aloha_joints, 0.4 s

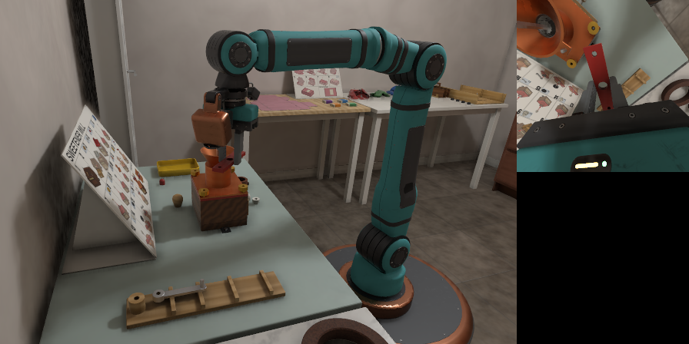R joints 2 -3 94 1 88 -43, 631 -20 221, 1 1 -100, -65 76 0, 25. Base. Camera 957 650 506, -47 -79 -39, -87 50 4
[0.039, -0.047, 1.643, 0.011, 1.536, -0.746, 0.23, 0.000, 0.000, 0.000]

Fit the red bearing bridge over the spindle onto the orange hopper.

[0.183, -0.049, 1.538, 0.000, 1.649, -1.314, 0.13, 0.000, 0.000, 0.000]
